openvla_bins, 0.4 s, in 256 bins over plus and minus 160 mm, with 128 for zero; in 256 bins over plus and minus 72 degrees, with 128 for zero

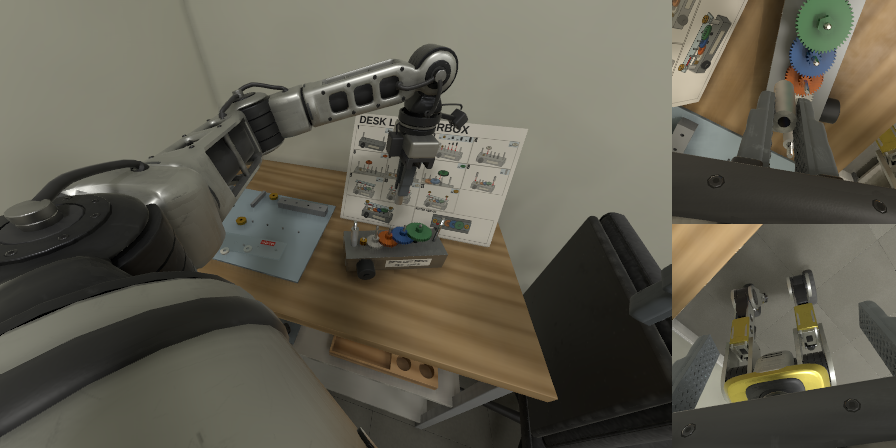R 254 82 117, 0 73 68, 71 48 -52, 110. L 142 -79 481, -1 73 68, 5 68 -73, 16. Base. Head 45 43. Camera 463, 0 -73 -68

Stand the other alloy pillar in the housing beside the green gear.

128 128 128 128 128 128 255 194 140 116 128 128 128 0 128 128 128 128 128
